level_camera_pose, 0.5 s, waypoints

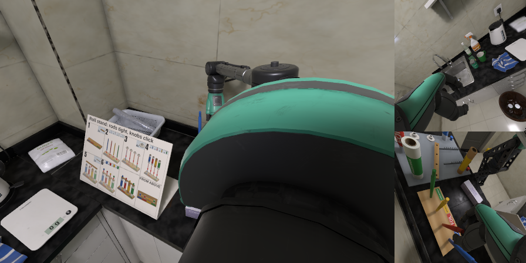R 88 476 671, -2 94 34, 7 34 -94, 11, tips 16 28 124, 15 66 126, 7 43 74, -10 40 66, -21 39 59. L -479 254 -180, 1 100 -1, 95 -1 -32, 30, tips 15 -24 125, 24 -69 126, 6 -69 126, -10 -41 66, -21 -39 59. Base. Head -63 38. Camera 1507, 0 62 79, 100 0 0
R522619418498594534507534406011t500500500i500500500m500500500r500500500l500500500 L380564205501600499595499468030t500500500i500500500m500500500r500500500l500500500 B500500500 E500500

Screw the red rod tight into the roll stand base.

R522620418498594534507534406004t499504501i500495500 Li500501500l500500499
